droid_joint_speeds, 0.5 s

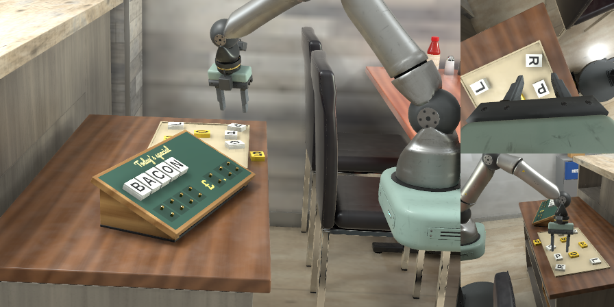R joints 26 35 -4 89 -21 56 91, 507 -348 85, -13 -31 -94, -95 32 2, 56. Torso joints 371. Camera 459 1719 590, 2 -95 -30, -100 -4 3

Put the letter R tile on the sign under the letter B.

[0.09, 0.15, -0.06, -0.11, 0.05, -0.05, 0.03, 0.50, 0.000]
